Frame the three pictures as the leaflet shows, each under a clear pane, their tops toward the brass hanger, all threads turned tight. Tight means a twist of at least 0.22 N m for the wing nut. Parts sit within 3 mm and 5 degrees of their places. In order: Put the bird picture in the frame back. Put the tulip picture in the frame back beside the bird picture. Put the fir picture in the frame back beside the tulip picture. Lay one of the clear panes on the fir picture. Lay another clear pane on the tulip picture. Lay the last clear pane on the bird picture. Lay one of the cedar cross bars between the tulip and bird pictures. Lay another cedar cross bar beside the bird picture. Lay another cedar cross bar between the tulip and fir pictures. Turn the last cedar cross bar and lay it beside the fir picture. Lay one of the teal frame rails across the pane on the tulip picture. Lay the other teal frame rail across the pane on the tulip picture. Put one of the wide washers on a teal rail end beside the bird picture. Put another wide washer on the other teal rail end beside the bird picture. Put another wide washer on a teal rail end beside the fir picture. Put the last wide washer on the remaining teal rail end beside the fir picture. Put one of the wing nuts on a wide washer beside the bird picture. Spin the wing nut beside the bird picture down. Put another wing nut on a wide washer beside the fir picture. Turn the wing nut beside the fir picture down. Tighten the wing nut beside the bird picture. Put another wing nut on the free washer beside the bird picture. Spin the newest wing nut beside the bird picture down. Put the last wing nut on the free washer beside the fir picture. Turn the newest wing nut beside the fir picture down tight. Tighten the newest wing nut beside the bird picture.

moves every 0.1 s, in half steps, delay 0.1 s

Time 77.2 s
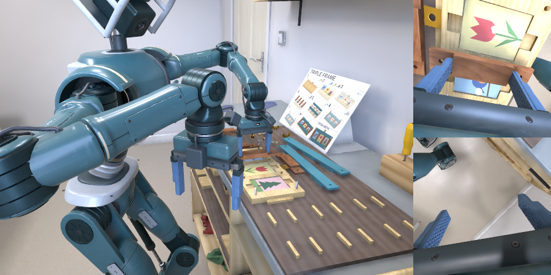C522 R496587380499600500589501455110e438547335 L535618497500600501403501478090e516540566

hold
hold
hold
L495500497497502500500
L490502495
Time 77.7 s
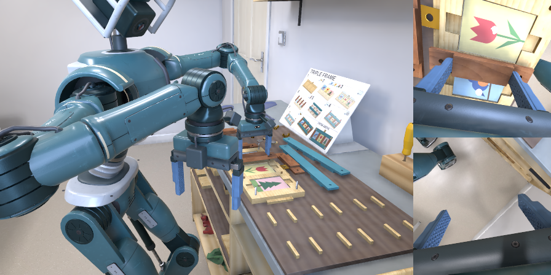C522 R496587380499600500589501455110e438547335 L535619497500600501402501478090e516541566

L495502497497502500500
hold
hold
hold
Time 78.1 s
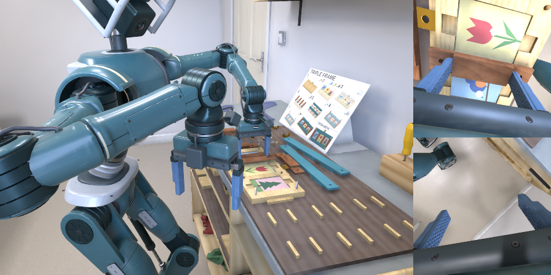C522 R496587380499600500589501455110e438547335 L534619497501600499402500479090e516541567

L499500499
L499502499
L500504500
L500506500
L500506500e502494496
L500506500e502494496
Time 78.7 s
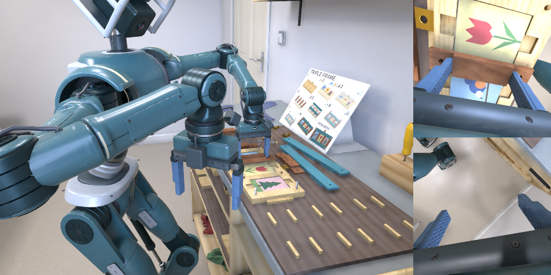C522 R496587380499600500589501455110e438547335 L534621497500600499402500479090e516541566

L500506500
L500508500
L500506500
hold
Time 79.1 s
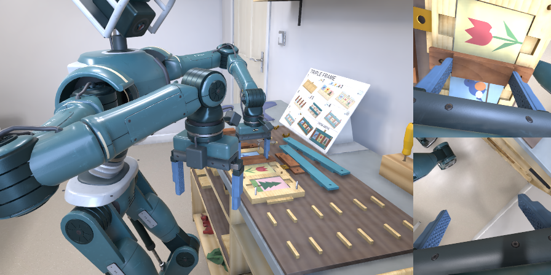C522 R496587380499600500589501455110e438547335 L534622497500600499402500479090e517541566

hold
L500500500500500500510
L500500500500500500506
hold
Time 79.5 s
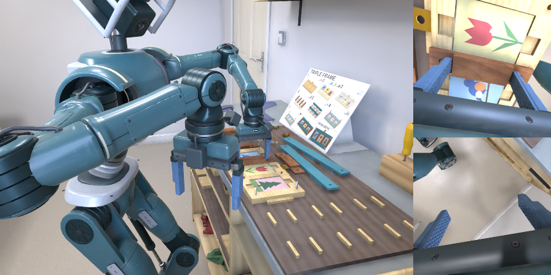C522 R496587380499600500589501455110e438547335 L534622497500600499402500479096e517541566

hold
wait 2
L500484500
L500468503
L496456514
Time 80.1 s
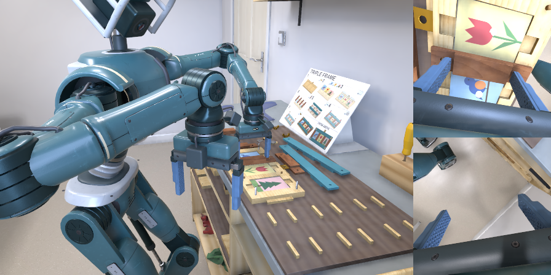C522 R496587380499600500589501455110e438547335 L534619497500600499402500479096e516540567

L493454531500500500503
L487470560
L483490585
L479500597
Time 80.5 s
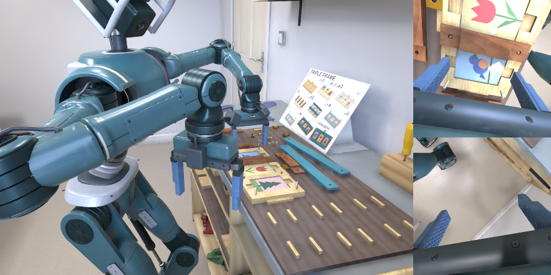C522 R496587380499600500589501455110e438547335 L531612509501600499402501479099e507538579

L479500599501500501500
L479502599
L479502599e407516564
L479500599
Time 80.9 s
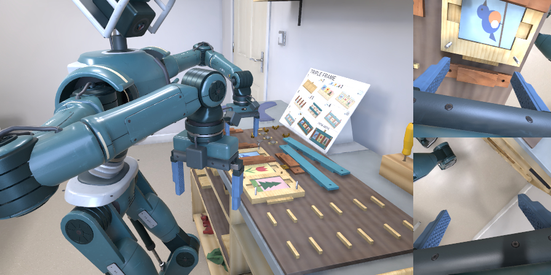C522 R496587380499600501589501455110e438547335 L527612532501600500402501479099e487542594

L479500599
L480502601
L480502601
L479502599
